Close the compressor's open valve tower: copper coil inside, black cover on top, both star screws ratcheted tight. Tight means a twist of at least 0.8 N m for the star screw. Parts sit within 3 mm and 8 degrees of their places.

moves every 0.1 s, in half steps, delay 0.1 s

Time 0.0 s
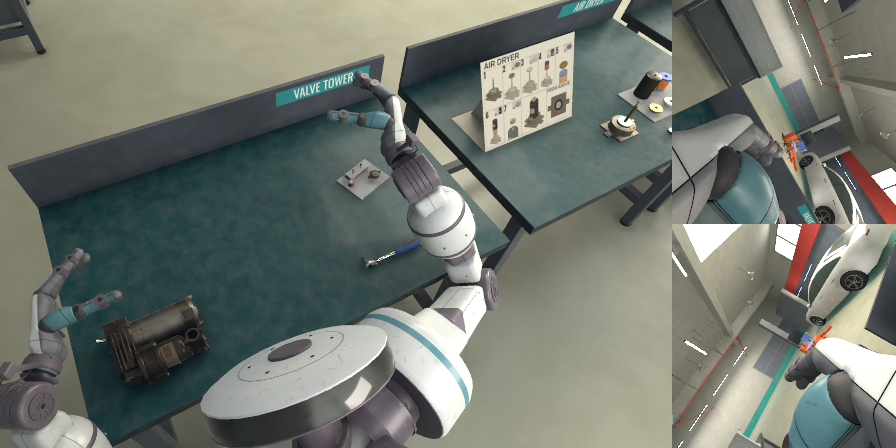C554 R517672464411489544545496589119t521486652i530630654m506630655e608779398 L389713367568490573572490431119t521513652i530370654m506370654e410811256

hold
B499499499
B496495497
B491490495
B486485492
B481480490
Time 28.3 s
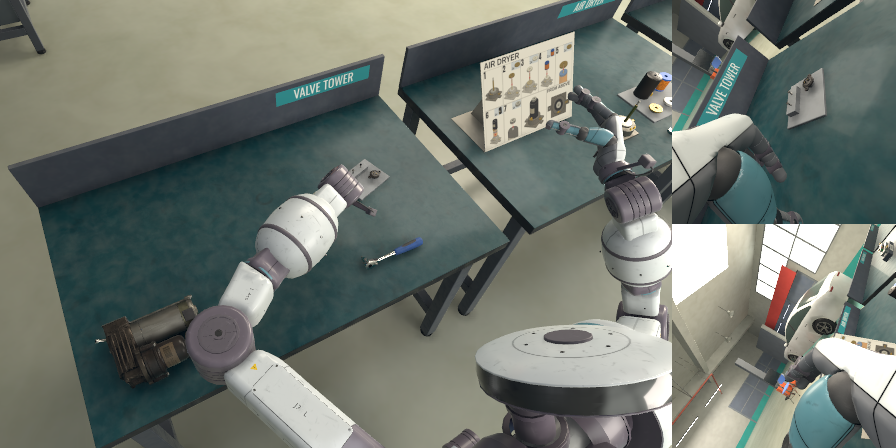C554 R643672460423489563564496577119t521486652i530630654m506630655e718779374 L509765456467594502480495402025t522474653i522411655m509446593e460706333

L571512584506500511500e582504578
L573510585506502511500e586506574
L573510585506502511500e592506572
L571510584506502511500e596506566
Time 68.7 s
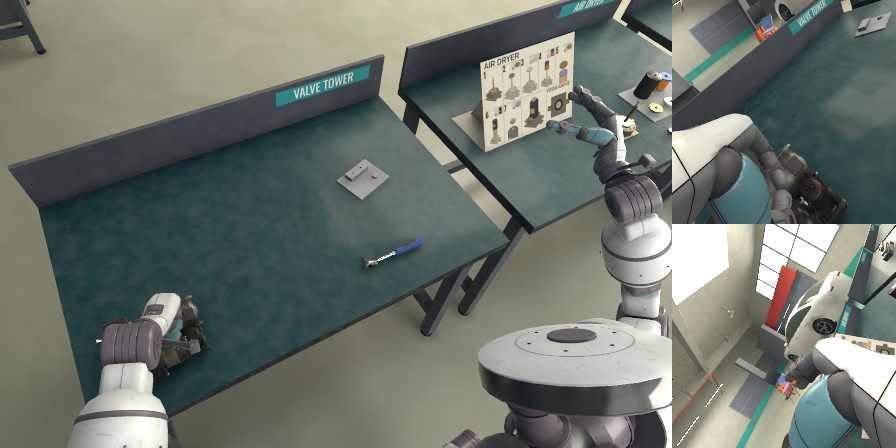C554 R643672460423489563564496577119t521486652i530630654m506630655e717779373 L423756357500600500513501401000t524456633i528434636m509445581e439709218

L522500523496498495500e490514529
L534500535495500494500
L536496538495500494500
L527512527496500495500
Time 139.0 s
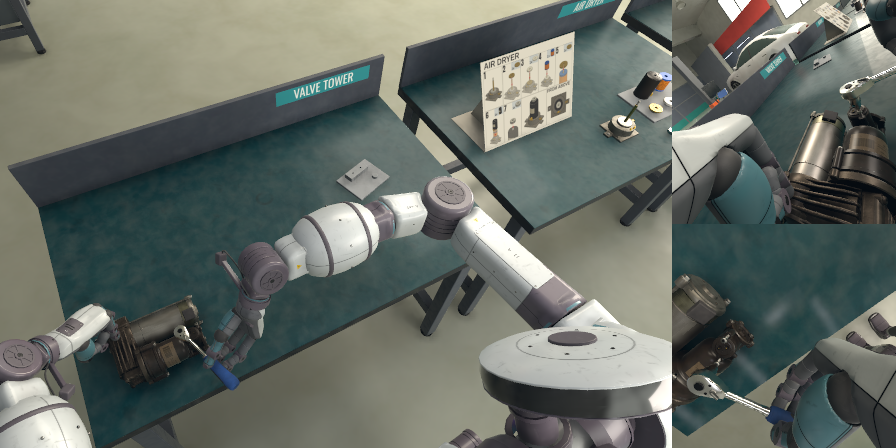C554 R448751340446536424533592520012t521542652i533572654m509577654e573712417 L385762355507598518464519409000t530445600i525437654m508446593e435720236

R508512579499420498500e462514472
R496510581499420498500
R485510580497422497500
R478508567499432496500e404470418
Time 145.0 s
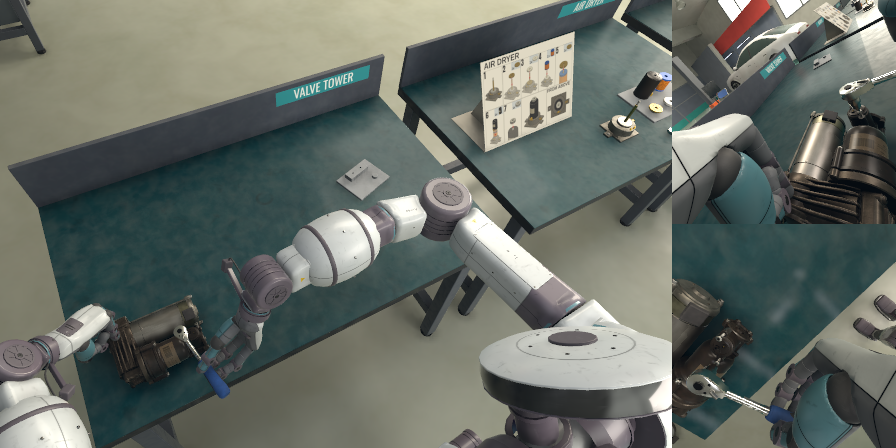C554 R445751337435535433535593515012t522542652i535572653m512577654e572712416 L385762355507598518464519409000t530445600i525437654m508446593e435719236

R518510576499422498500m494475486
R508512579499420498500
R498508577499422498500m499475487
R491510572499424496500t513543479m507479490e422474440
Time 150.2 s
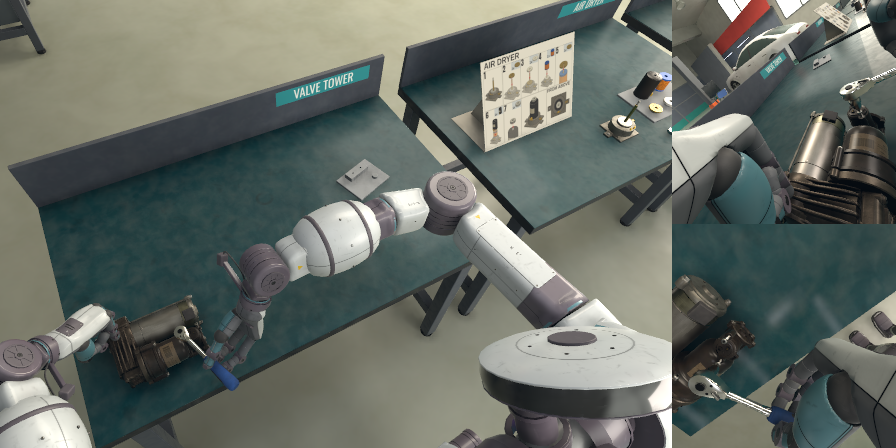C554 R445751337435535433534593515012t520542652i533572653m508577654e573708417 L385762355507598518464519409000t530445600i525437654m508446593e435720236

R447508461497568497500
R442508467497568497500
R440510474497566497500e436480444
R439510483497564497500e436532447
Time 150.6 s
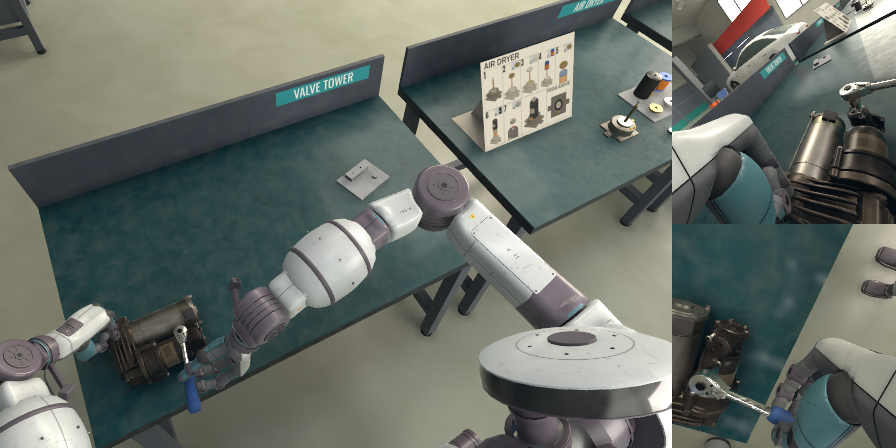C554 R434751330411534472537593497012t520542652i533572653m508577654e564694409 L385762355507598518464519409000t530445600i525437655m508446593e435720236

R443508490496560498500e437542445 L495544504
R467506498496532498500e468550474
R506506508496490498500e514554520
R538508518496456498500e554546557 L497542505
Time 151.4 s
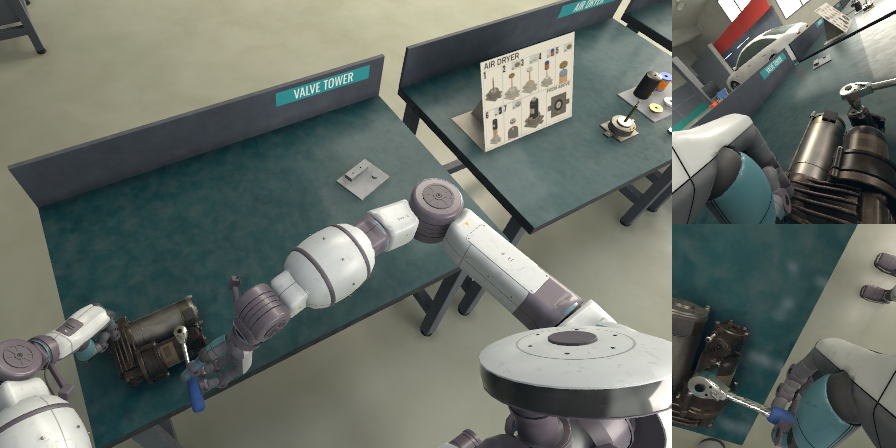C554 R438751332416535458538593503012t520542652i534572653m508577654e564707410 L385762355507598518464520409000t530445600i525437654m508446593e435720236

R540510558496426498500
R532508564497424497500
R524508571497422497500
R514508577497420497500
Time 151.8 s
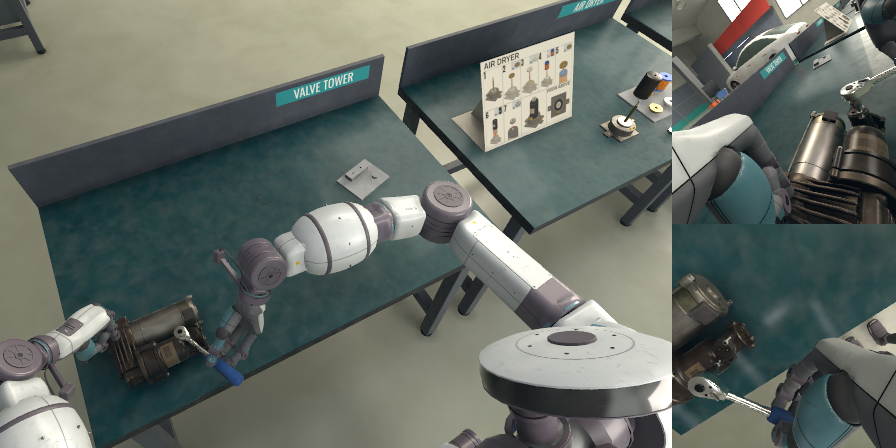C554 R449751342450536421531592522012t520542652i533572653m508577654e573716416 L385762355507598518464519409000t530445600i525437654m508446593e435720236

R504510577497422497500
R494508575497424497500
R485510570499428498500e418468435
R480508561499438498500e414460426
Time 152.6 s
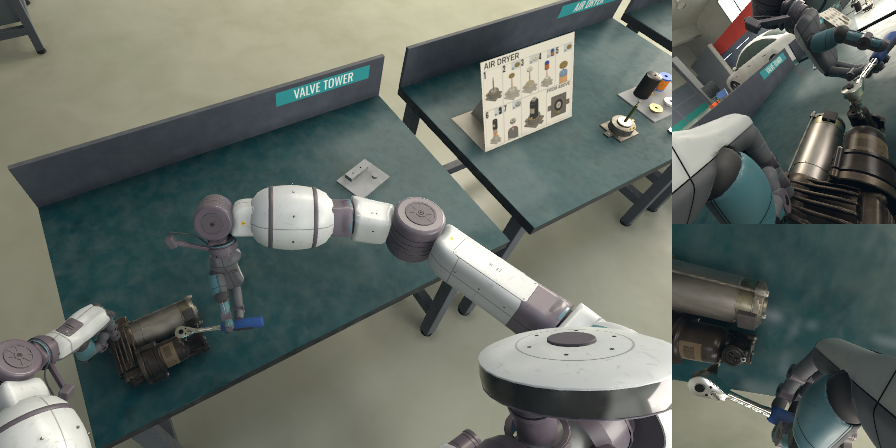C554 R452752360515536408509592537012t520542652i533572653m508577654e555713401 L385762355507598518464520409000t530445600i525437654m508446593e435720237

R500506433497578497500t516542479i497483493
R489506426497582497500
R479508430497582497500e544484531 Li498492501
R468506436497580497500e516464513
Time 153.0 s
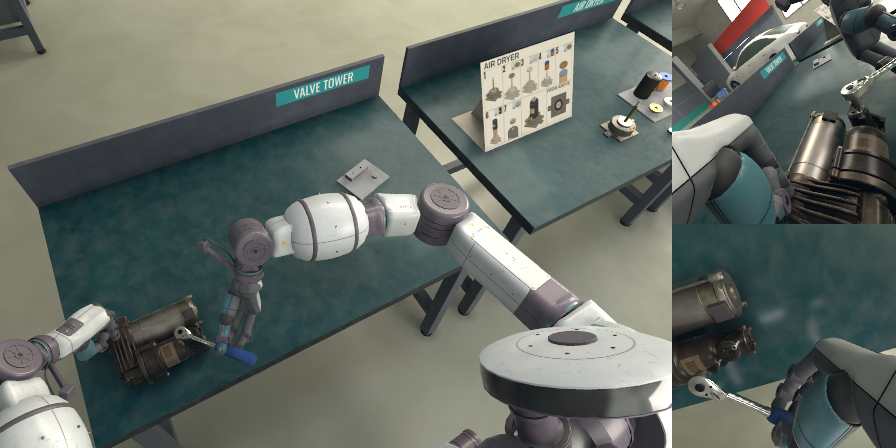C554 R451752345463535414527593527012t520542652i533572653m508577654e571717415 L385762355507598518464519409000t530445600i525437654m508446593e435720236

R462506444495576497500e497454500
R455506451495572497500 L494544502
R447508458496570495500
R445508465496568495500
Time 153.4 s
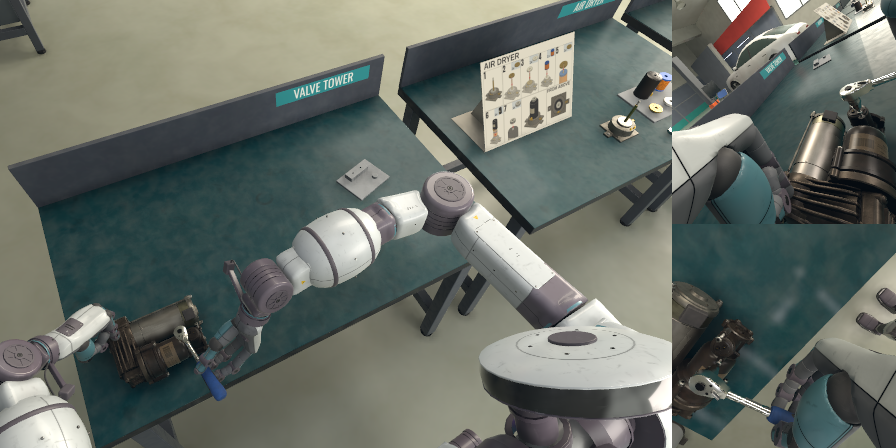C554 R441751334423534446536593508012t521542652i534572653m508577654e571707416 L385762355507598518464519409000t530445600i525437655m508446593e435720236

R442510470497568497500e434466445
R438510478497568497500e428518440 L495544504
R437512487497564497500e428540437
R452510495496548498500e445520449 Li499494501
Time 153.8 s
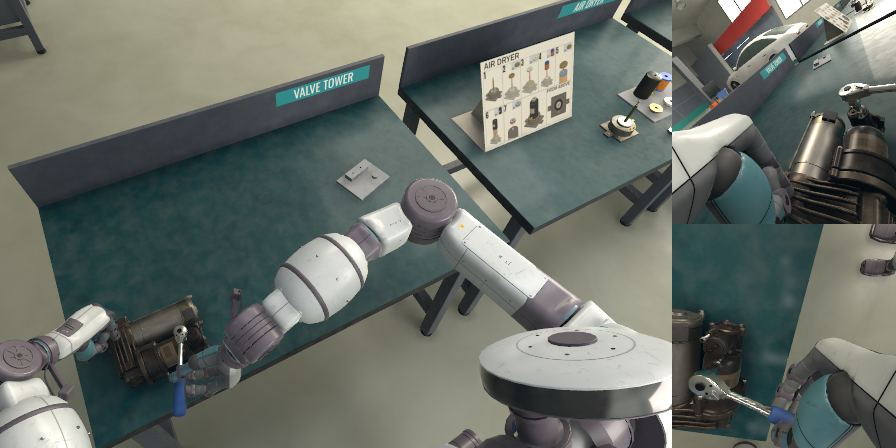C554 R429752329407534488536593490012t521542652i534572653m508577654e558700405 L385762355507598518464520409000t530445600i525437655m508446593e435720236

R488508505496508498500
R527508514496468498500
R549506525496444498500 L497542505
R552508532496434498500e576534567
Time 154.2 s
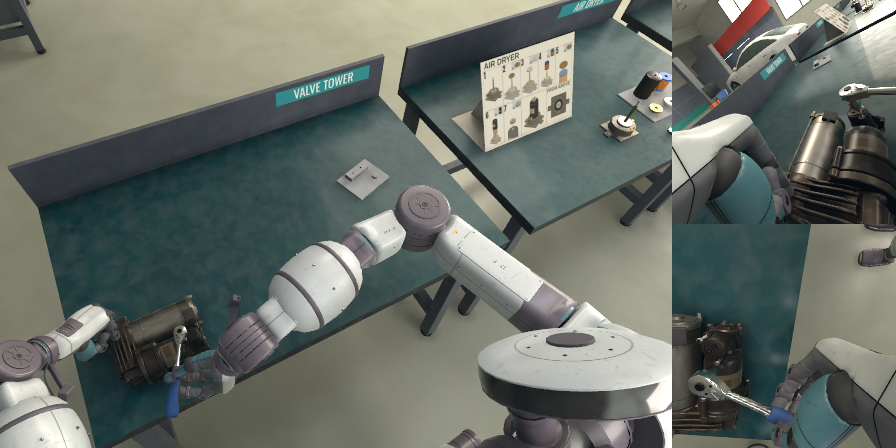C554 R430752329407535486536593491012t521542652i534572653m508577654e555704402 L385762355507598518464520409000t530445600i525437654m508446593e435720236

R551510541496430498500e571530558
R548508549496428498500
R543508555496428498500
R537510560497426497500
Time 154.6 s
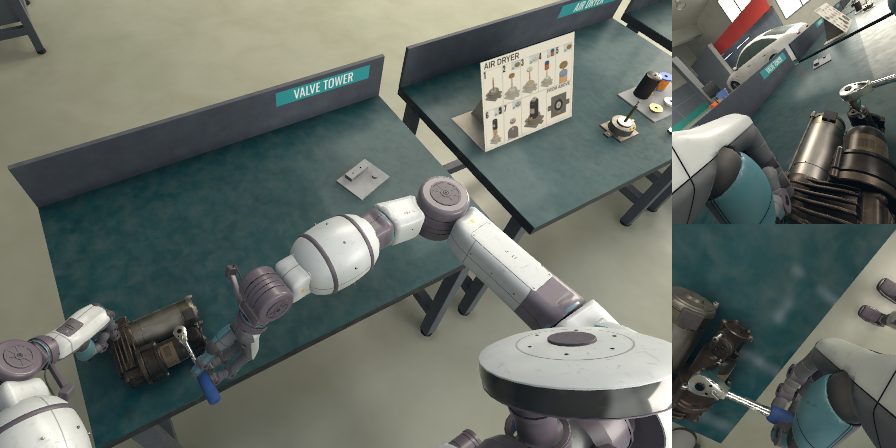C554 R443751335426535443536593510012t521542652i534572653m508577654e569710414 L385762355507598518464520409000t530445600i525437654m508446593e435720236

R529510567497424497500
R520508574497420497500
R509510578497420497500
R500508575497424497500
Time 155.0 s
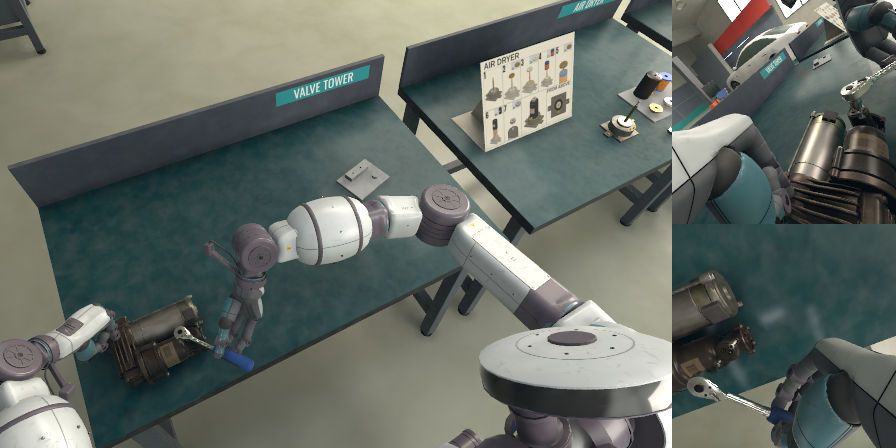C554 R451752347469536412525593528012t521542652i534572653m508577654e572718416 L385762356507598518464519409000t530445600i525437654m508446593e435720236

R490510573499426496500e422472440
R482508564499432496500e412446427
R479506553500442497500e413438422
R482506535500464497500e441458440 Li498493501
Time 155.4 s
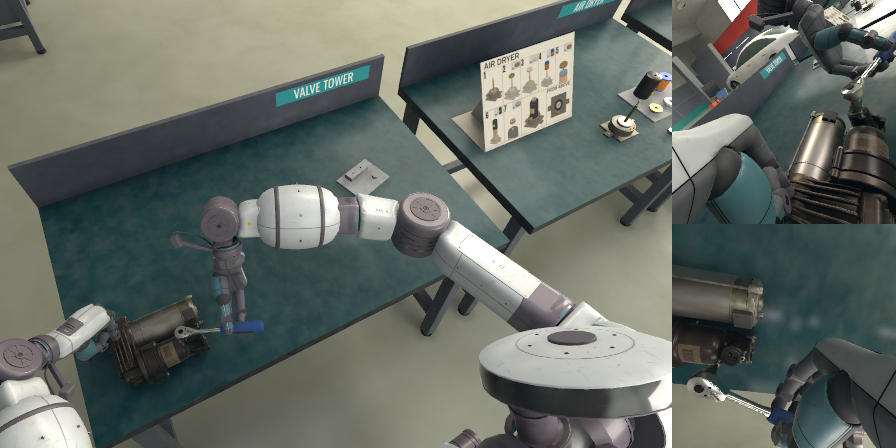C554 R452752360517535408509593537012t521542652i534572653m508577654e558713404 L385762356507598518464519409000t530445600i525438654m508446593e435720236

Re474480472
R495508507500498497500
hold
Li498493501
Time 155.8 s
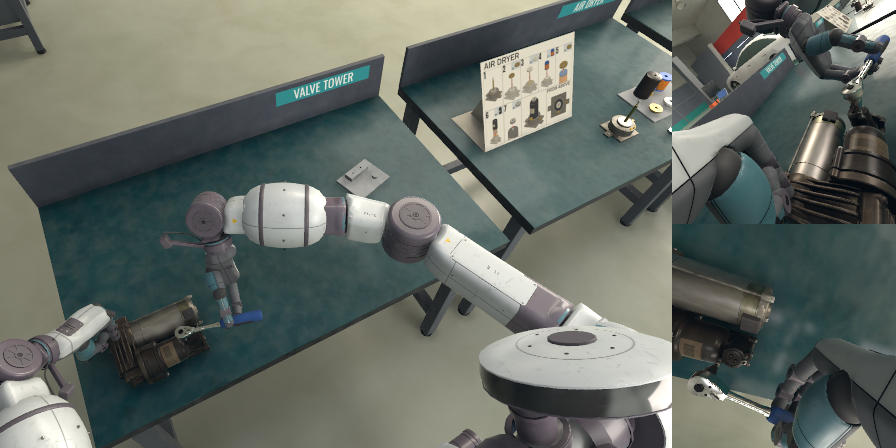C554 R452752363526535410504593537012t521542652i534572653m508577654e551708397 L385762356507598518464519409000t530445600i525438654m508446593e435720236

R500508487500518497500
R507508471500538497500i496482492
R508506452499560496500
R504506435499574496500
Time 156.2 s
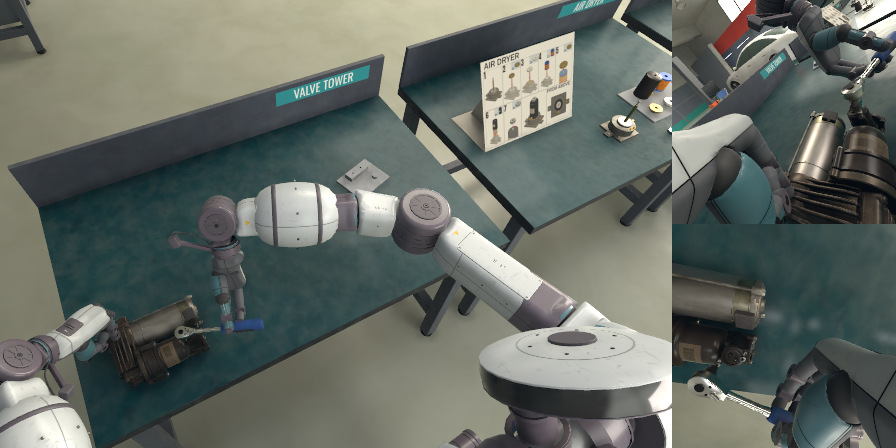C554 R452752359510536407510592537012t520542652i533572653m508577654e557709404 L385762356507598518464519409000t530445600i525438654m508446593e435720236

R496506429497580497500e577490559 Li498492501
R487506430497580497500e552474538
R474506433496580495500e527454517
R465506438496578495500e506444501
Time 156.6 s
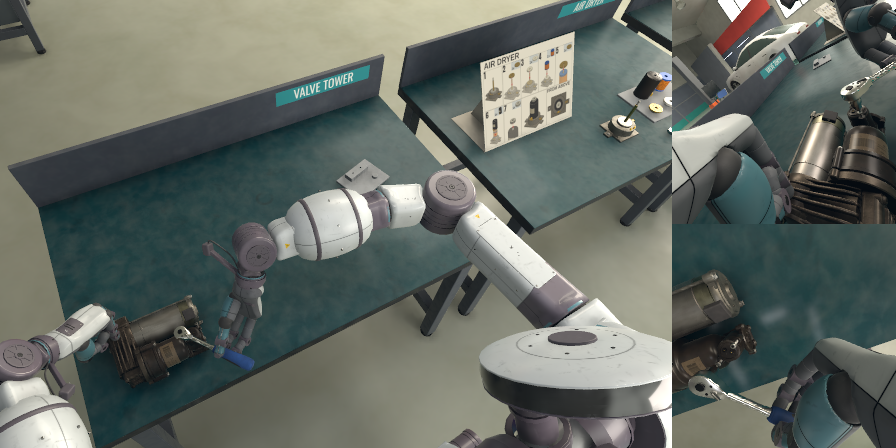C554 R450752344457535417528593525012t520542652i532572653m507577654e572707416 L385762355507598518464519409000t530445600i525437654m508446593e435720236

R458506446496574495500e482428481
R455508454497568497500
R450506461497566497500 L495544504
R448508468496564495500e446426441
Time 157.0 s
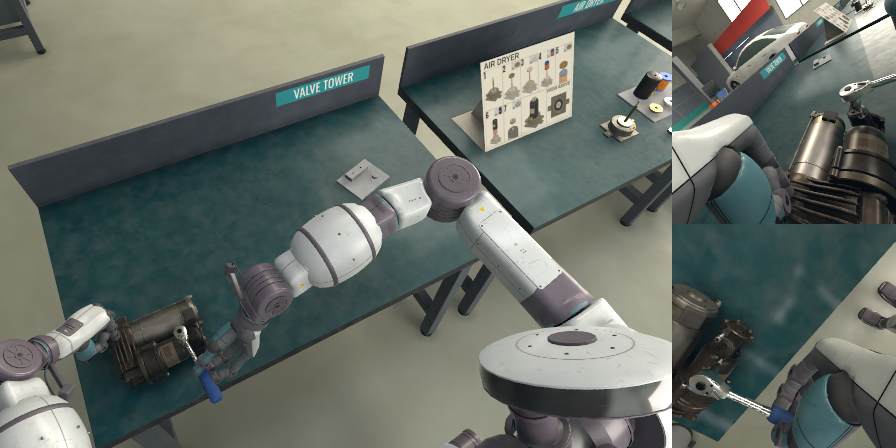C554 R440752333421534449536593507012t521542652i532572653m507576654e570692413 L385762355507598518464519409000t530445600i525437654m508446593e435720236

R446508475496562495500e440470443
R445510480496560495500e438514450
R443508487496558498500e438540453 L495544504e501510502
R454510494496546498500e451560465 Le502506499
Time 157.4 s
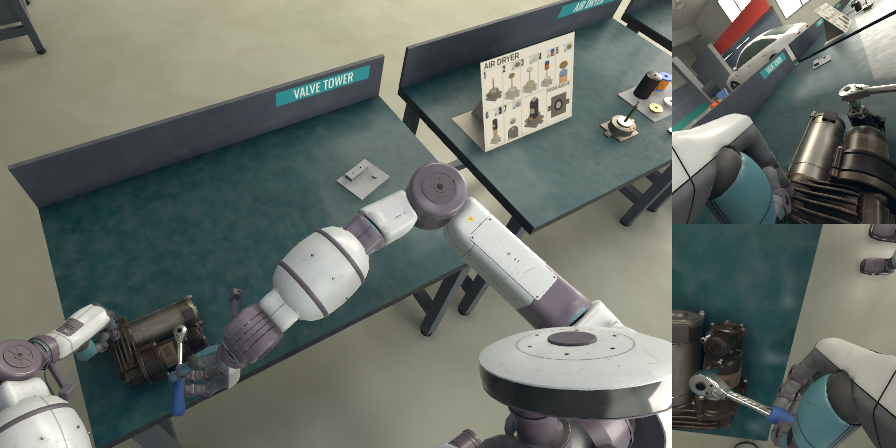C554 R429752329407534488536593490012t521542652i532572653m507577654e558683401 L385762355507598518464520409000t530445600i525437654m508446593e435720236

R487506503496508498500e493578511
R527510511496468498500t514542480i498482493e537596555
R549506522496444498500e565584573 L497542505
R554508531496434498500e573564570 Li499494501
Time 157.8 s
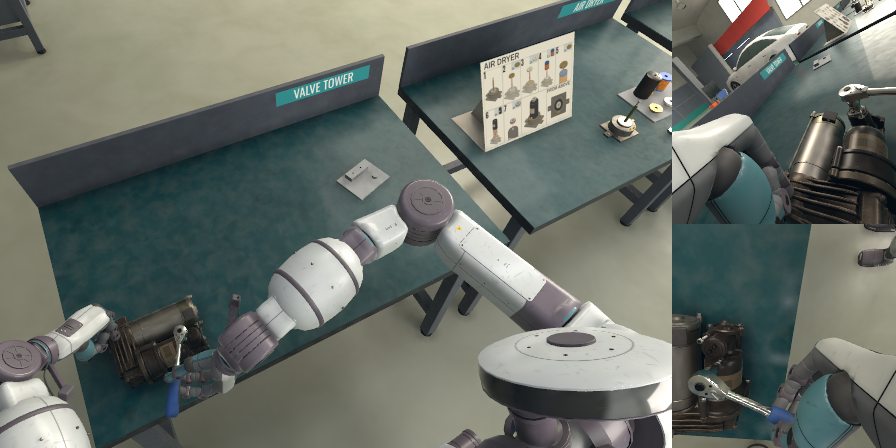C554 R430752329407535486536593491012t521542652i532572653m508577654e555698402 L385762355507598518464520409000t530445600i525437654m508446593e435720236

R552508538496430498500e575548563
R545508546496430498500e563540549
R540508552496430498500e549544535
R535508559496428498500
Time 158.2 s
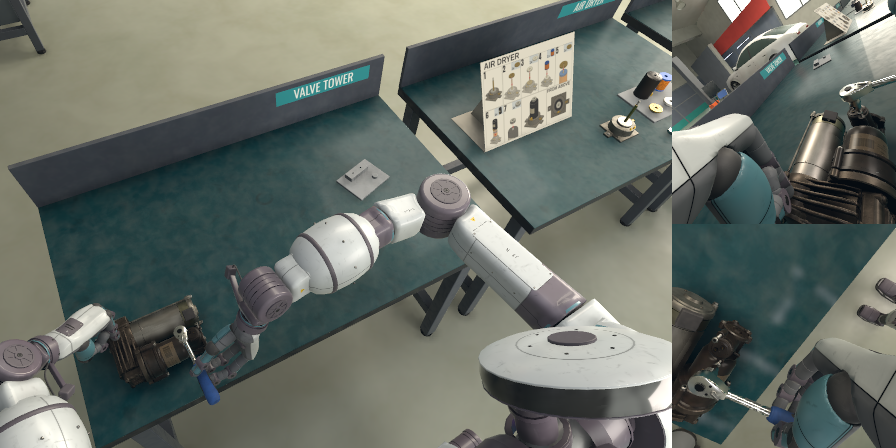C554 R442752335426535443537593510012t521542652i532572653m508577654e569707414 L385762355507598518464520409000t530445600i525437654m508446593e435720236

R530510566497424497500
R521510573497420497500
R511508576497420497500
R499508578497420497500
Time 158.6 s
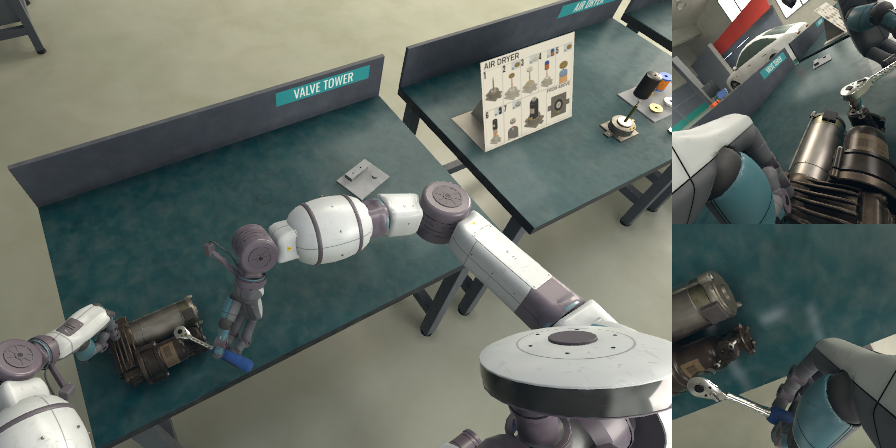C554 R451752347467536412526592528012t520541652i532572653m508577654e572716416 L385762355507598518464519409000t530445600i525437654m508446593e435720236

R491510577499420498500
R483510568499428498500e411468426
R479506551499444496500e418464422
R489504514499486496500e474484475
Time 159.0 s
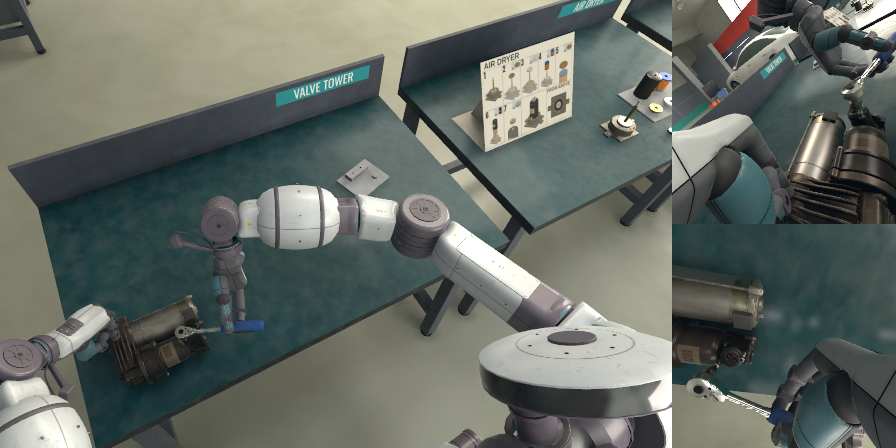C554 R452752361517535408508593537012t520541652i532572653m508577654e557714404 L385762355507598518464519409000t530445600i525437654m508446593e435720236

R502508477500528497500
R509510454500558500500
R505508437499572498500
R494504427497580497500
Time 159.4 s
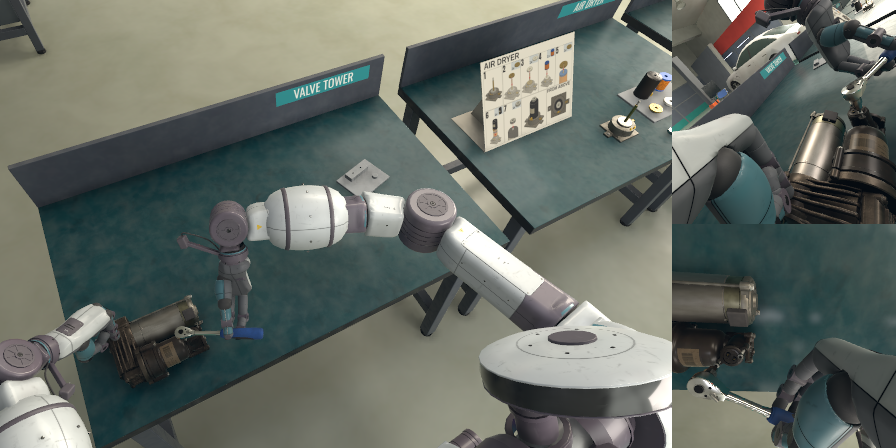C554 R453752355495536407516593535012t520541652i532572653m508577654e562714408 L385762356507598518464519409000t530445600i525438654m508446593e435720236

R482502427496582495500
R474504433496580495500e526468520 Li499493501
R466508440497576497500 Li499493501
R458508446497572497500
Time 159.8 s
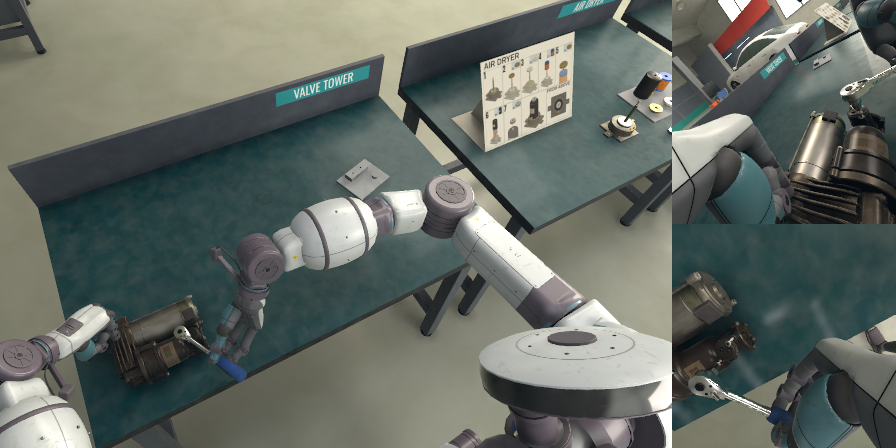C554 R448752340444535425532593519012t521541652i532572653m508576654e573712417 L385762355507598518464519409000t530445600i525437654m508446593e435720236

R452506454496568495500
R448506462496566495500
R445508468497566497500
R440508474497568497500e436478444
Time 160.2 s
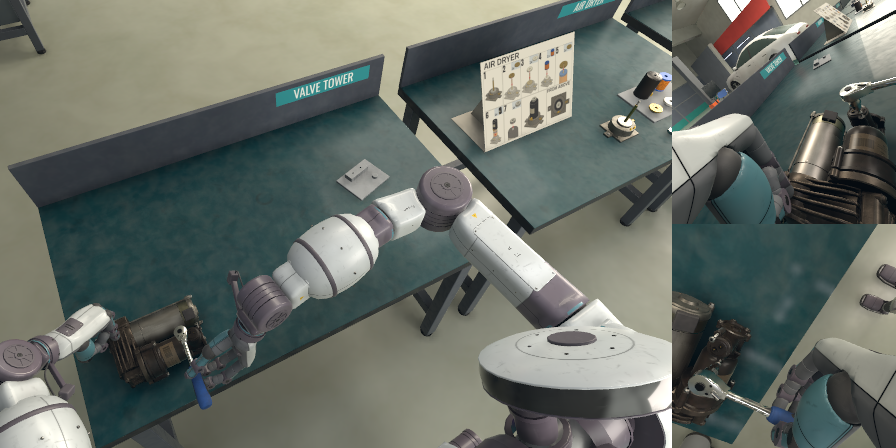C554 R437752331415534460537593501012t521541652i532572653m508576654e567698412 L385762355507598518464519409000t530445600i525437654m508446593e435720236

R439510480497564497500e433528444
R440510490496560498500t513542479e433534441 Li499494501
R467506498496532498500
R506506508496490498500
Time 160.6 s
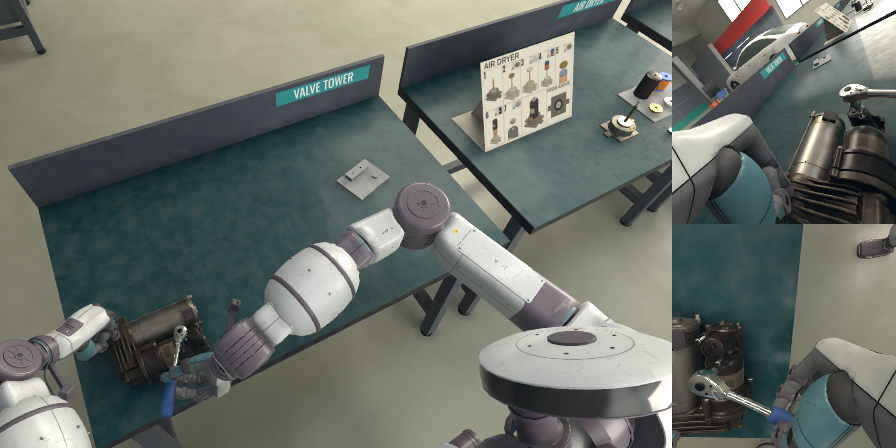C554 R426752329406534500534593486012t521541652i532572653m508576654e553698399 L385762355507598518464520409000t530445600i525437654m508446593e435720236

R538506518496456498500
R553508527496438498500e573532570 L497540505i499494501
R552508535496432498500e574530566 Li499494501
R547506542496430498500e566542555
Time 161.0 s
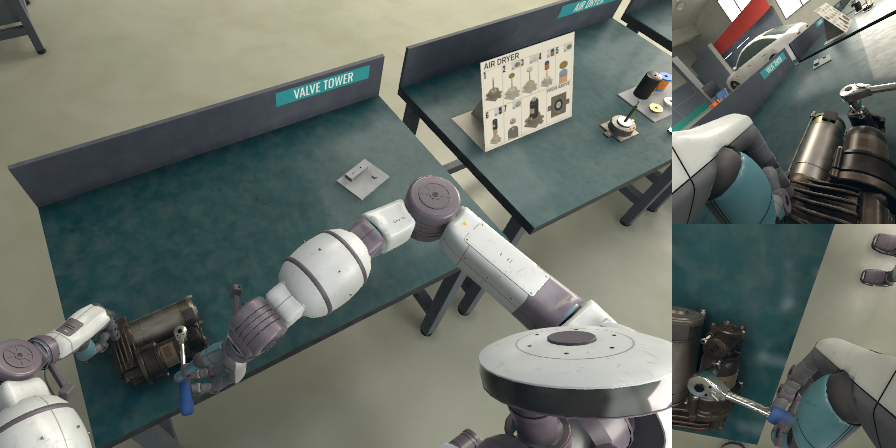C554 R435752330411535470537593498012t521541652i532572654m508576654e561701407 L385762355507598518464519409000t530445600i525437654m508446593e435720236

R544508547497430497500e557556544
R539510554497430497500e538560528 L495542504
R531508560496428498500e525556515
R526508569496422498500e503544500
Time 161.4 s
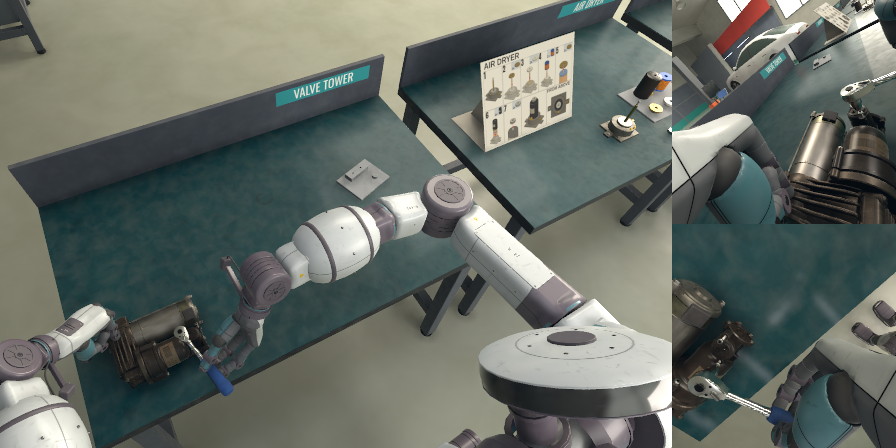C554 R446752338437536431534592516012t521541652i532572654m508576654e572710416 L385762356507598518464519409000t530445600i525438654m508446593e435720236

R518508576497420497500
R505510579497420497500
R494512578499420498500
R486512571499424498500t513542480e413474432
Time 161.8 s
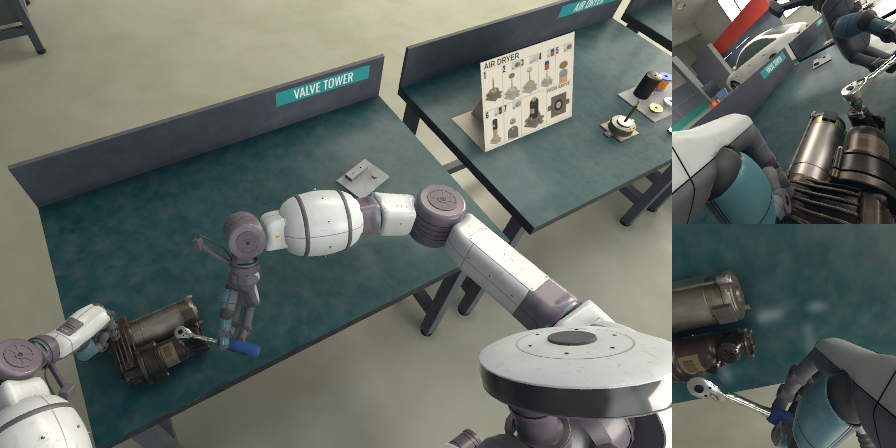C554 R453752352486535407520593532012t520541652i532572653m508576654e569716414 L385762356507598518464519409000t530445600i525438654m508446593e435720236

R480508561500434497500e407456421 Li499493501
R482506538500460497500
R494506499500502497500
R505506468500540497500 Li499493501
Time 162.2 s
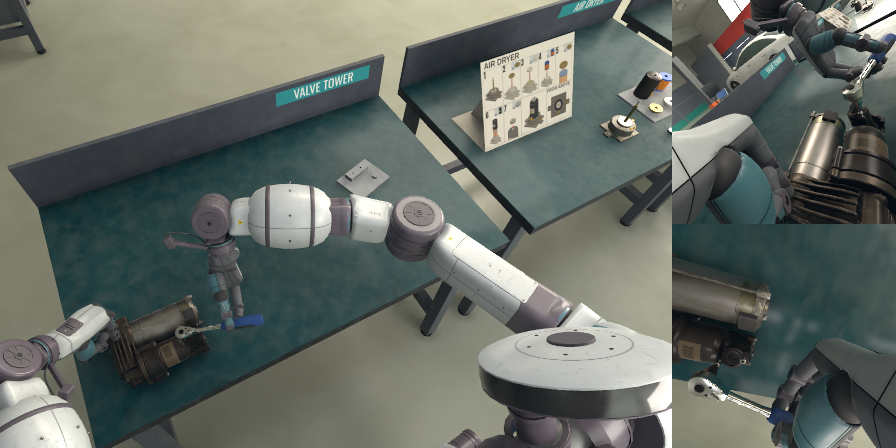C554 R452752362521535409506593537012t520541652i532572653m508576654e553711400 L385762355507598518464520409000t530445600i525437654m508446593e435720237

R505506447500566497500
R498506432499578496500
R489506426497582497500
R477506428497582497500
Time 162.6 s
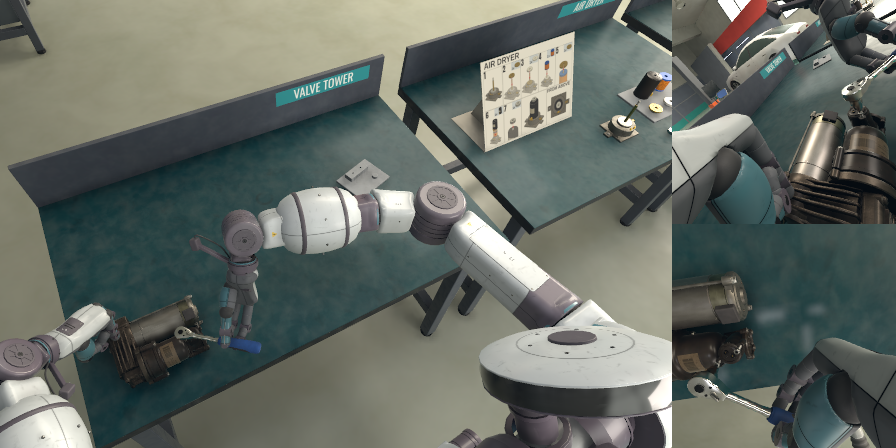C554 R452752349477536410523592531012t520541652i532572653m507576654e568713413 L385762356507598518464519409000t530446600i525438654m508446593e435720237

R468506436497580497500
R462506444496574495500 Li499493501
R455506451495570497500
R449508457497568497500
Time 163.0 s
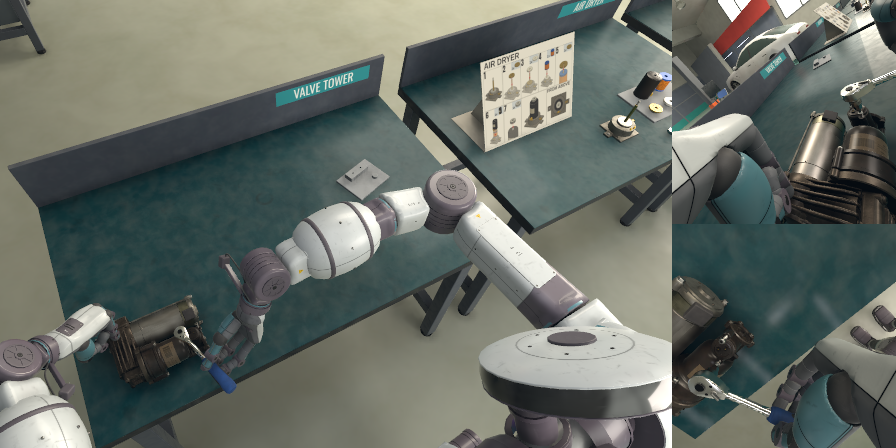C554 R444752336432535436535593513012t520541652i532572654m507576654e573707417 L385762355507598518464519409000t530446600i525437654m508446593e435720236

R445508465497568497500
R442508470497568497500e436458444
R440508477497566497500e433508444
R439510485497562497500e432534442
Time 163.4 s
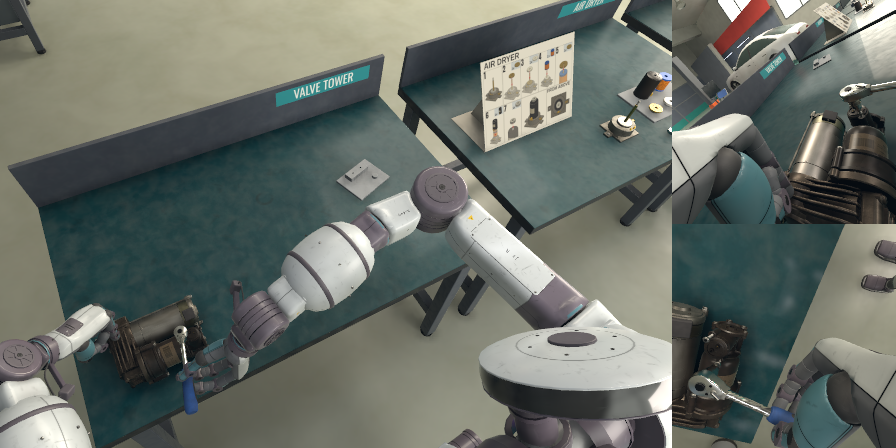C554 R433752330409535476537593495012t520541652i532572654m507576654e563694408 L385762355507598518464519409000t530445600i525437655m508446593e435720237

R448508493496552498500e443540449
R481508502496516498500e484552490
R517506512496476498500e532552536
R543508521497448500500e561544561
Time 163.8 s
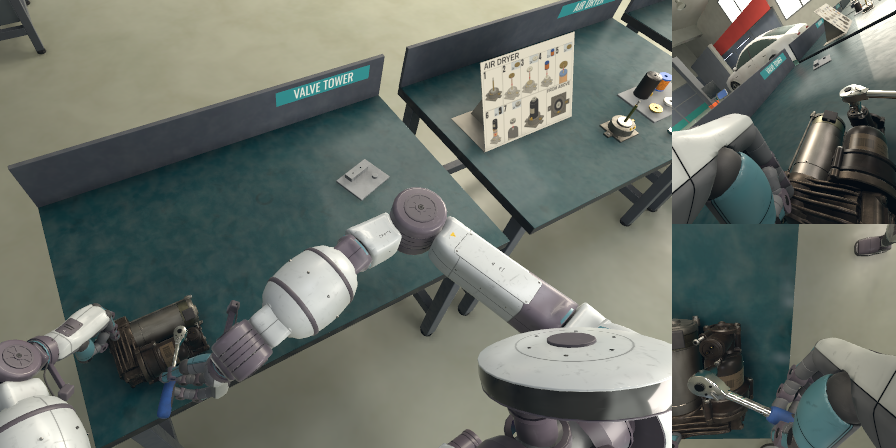C554 R427752329406535496535593487012t521541652i532572654m508576654e552701399 L385762355507598518464520409000t530445600i525437655m508446593e435720237

R554508531497434500500e573536567
R552510538496430498500e573530561
R545506546496430498500t512542480
R543508553499428498500
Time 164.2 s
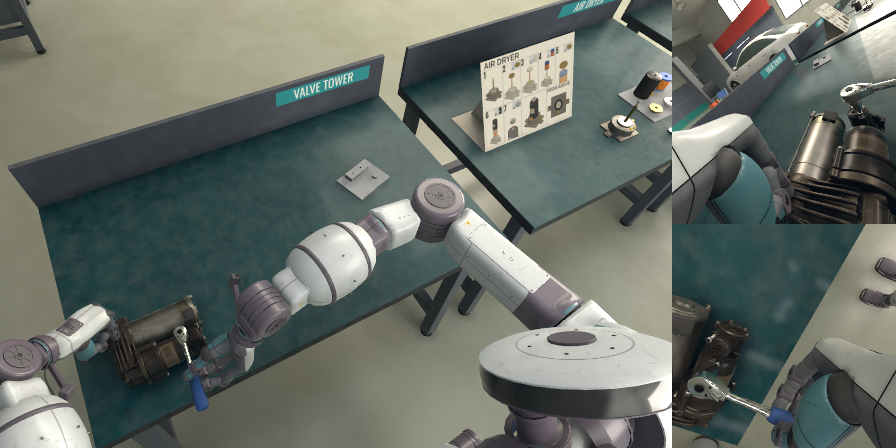C554 R439752332418535455537593504012t520541652i532572654m508576654e566708411 L385762355507598518464519409000t530445600i525437654m508446593e435720236

R537510560497426497500
R529508567497424497500
R520508572497422497500
R512510575499420498500
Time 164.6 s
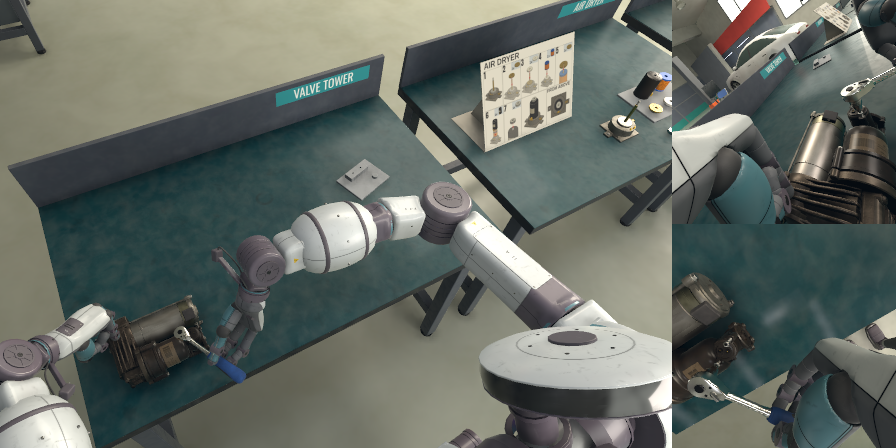C554 R449752343453536419531592523012t520541652i532572654m507576654e573717416 L385762355507598518464519409000t530445600i525437654m508446593e435720236

R501508577499422498500
R491510574497424497500e425482443
R484508565497430497500e416452432
R480508555499440498500e414438426
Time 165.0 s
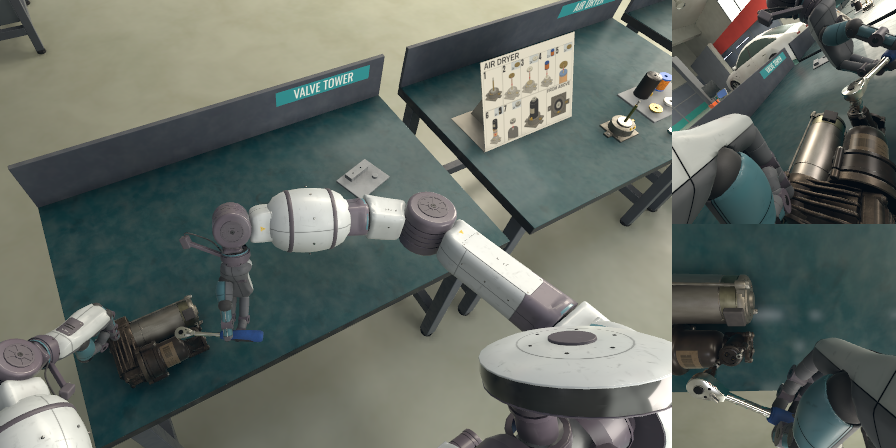C554 R453752357504535406514593535012t520541652i532572653m508577654e563717409 L385762356507598518464519409000t530445600i525438654m508446593e435720236

R482504538500460497500e434450435
R487504519500482497500
Li498492501
R495508504
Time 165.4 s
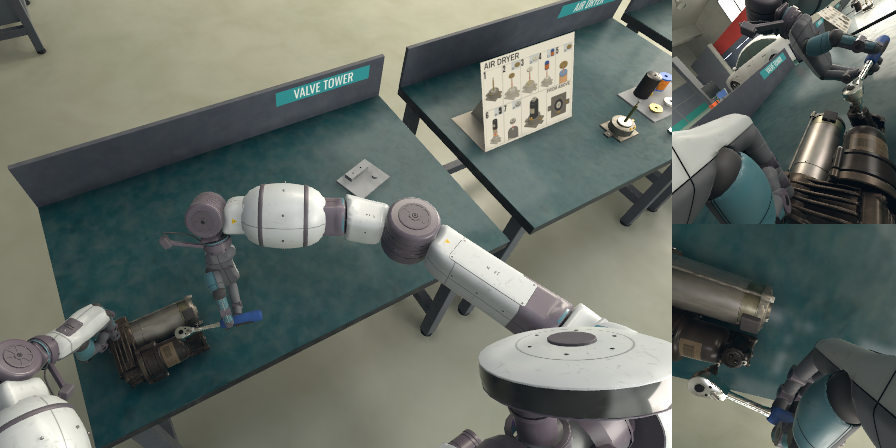C554 R452752363526535410505593537012t520541652i532572654m508577654e550708397 L385762355507598518464520409000t530445600i525437654m508446593e435720237

hold
R500508490500514497500
R505508475500534497500
R509508457500556497500
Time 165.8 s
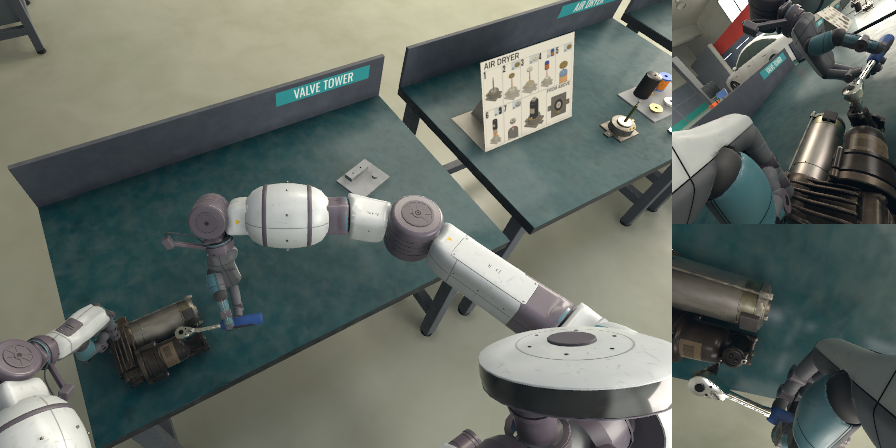C554 R452752361520535408507593537012t520541652i532572653m508576654e552709399 L385762355507598518464520409000t530445600i525437654m508446593e435720237

R506506441500570497500
R497504430499578496500e582490562
R484504427497582497500e558476543
R474506431497582497500e535460523
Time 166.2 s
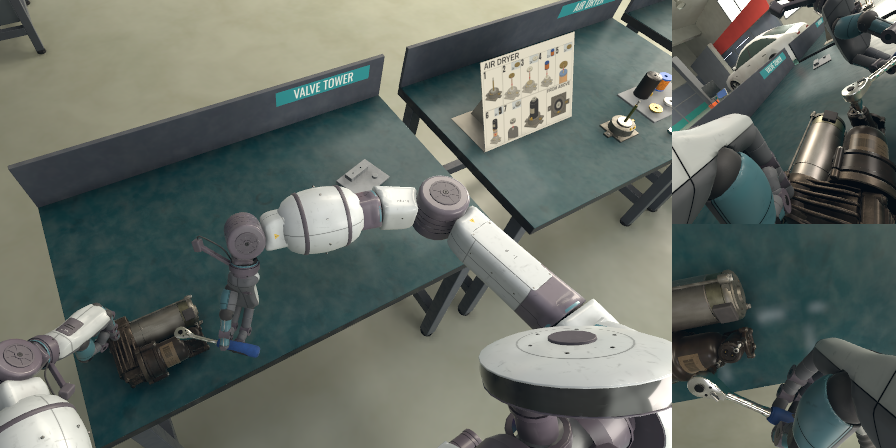C554 R452752348473535410524593529012t520541652i532572654m507576654e569709414 L385762356507598518464519409000t530445600i525437654m508446593e435720236

R468506439497578497500
R460506445497574497500
R454506453497570497500
R450506461497566497500
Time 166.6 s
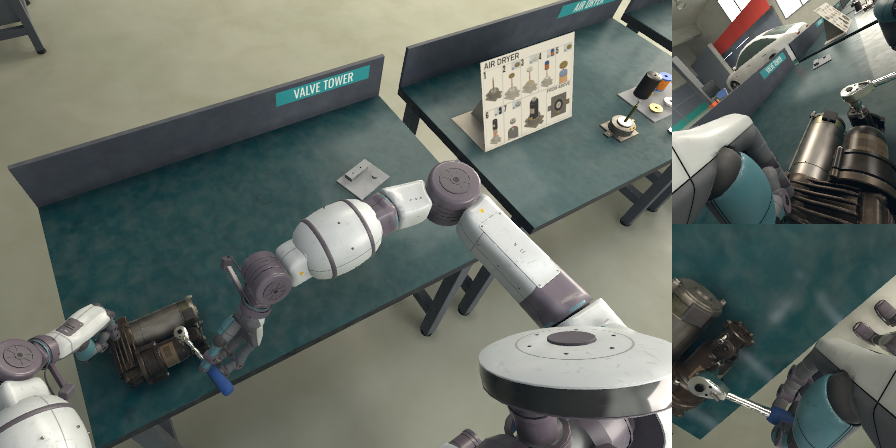C554 R444752335429534438535593511012t520541652i532572654m507576654e573698416 L385762355507598518464519409000t530445600i525437654m508446593e435720236

R448508468497564497500
R444508473497562497500e437456438
R441508478497562497500e436506444 Li499493501e500502503
R443508487497558497500e435540450
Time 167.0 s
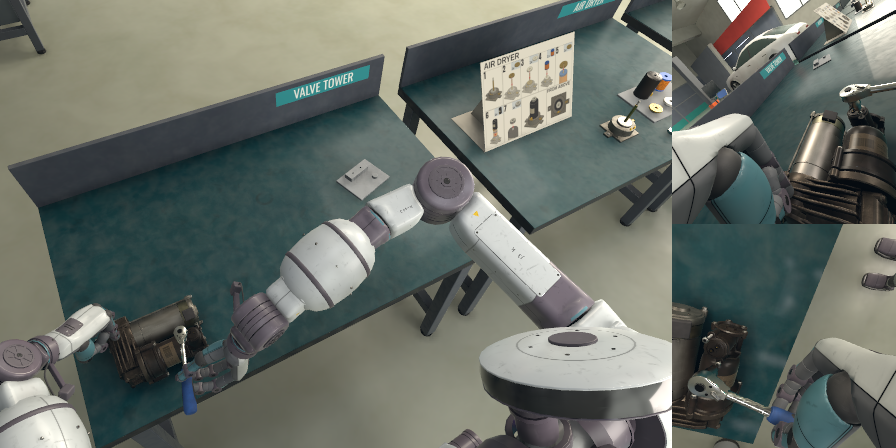C554 R433752330409534477536593494012t520541652i532572654m507576654e562683405 L385762355507598518464519409000t530445600i525437655m508446593e435720237

R450508492497550497500e445554458
R480506501496516498500e484572500
R518508509496476498500e531592547
R545506520497448500500e565584573
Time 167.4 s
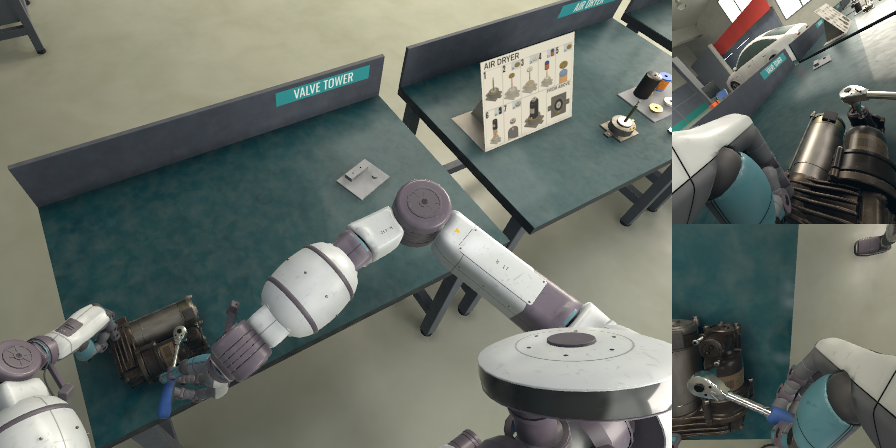C554 R427752329406535497535593486012t520541652i532572654m508577654e552693398 L385762355507598518464520409000t530445600i525437655m508446593e435719237

R554508531497434500500t511542480i498482492e575564573
R552508538497430500500e572548563 L497540503
R547508544497430500500e565538550
R542508551497430500500e550542536 L497542503
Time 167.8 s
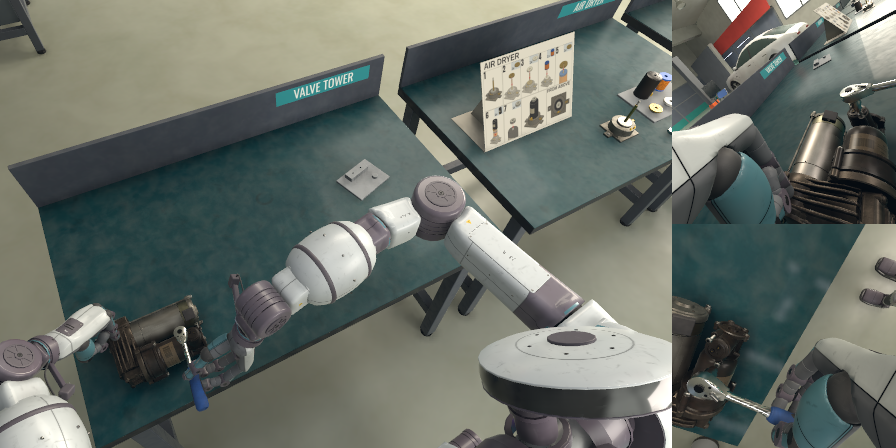C554 R439752332418535455538593504012t520541652i533571653m508576654e566706411 L385762355507598518464519409000t530445600i525437654m508446593e435720236

R535504559497428497500
R530508566497424497500
R521508570499422498500
R512508575499420498500
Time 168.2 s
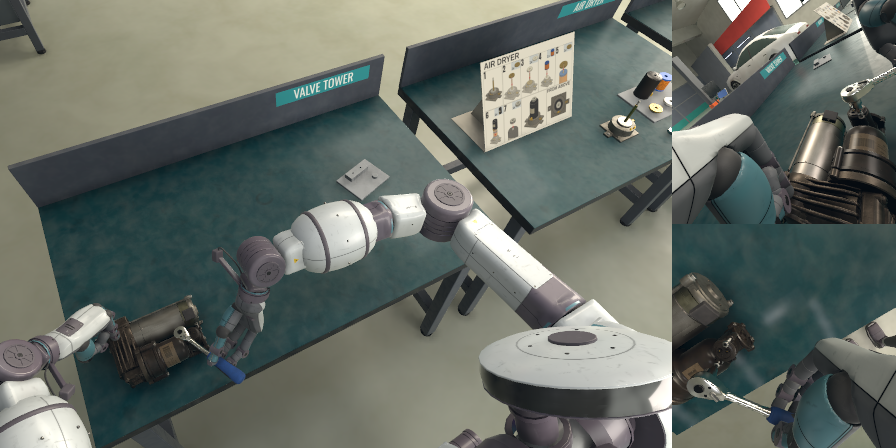C554 R449752342453535419531592523012t520541652i533571653m508577654e573715417 L385762355507598518464520409000t530445600i525437654m508446593e435719236

R502508578499420498500
R492508579499420498500
R483508568499428498500e409468427
R478506555500440497500e410462419
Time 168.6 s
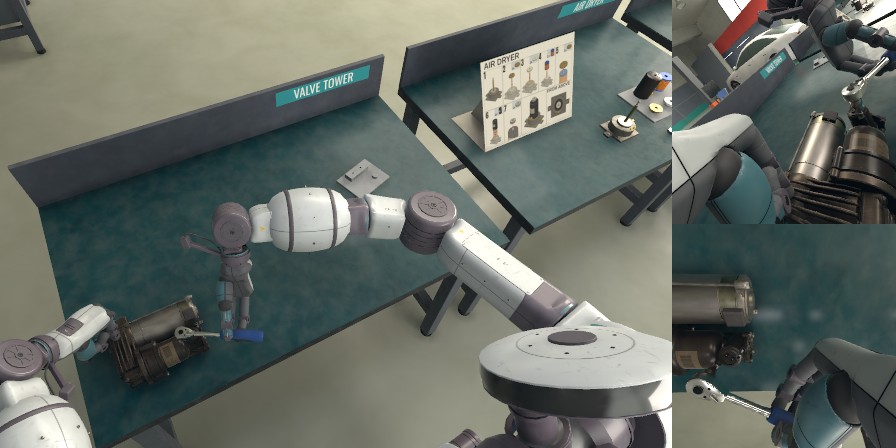C554 R453752358505535406513593535012t520541652i533571653m508577654e563717409 L385762355507598518464519409000t530445600i525437654m508446593e435719236

R488504523500476497500e460482463
R500504484500518497500e530502527
R507508458500552500500e575514570
R505508439500572500500
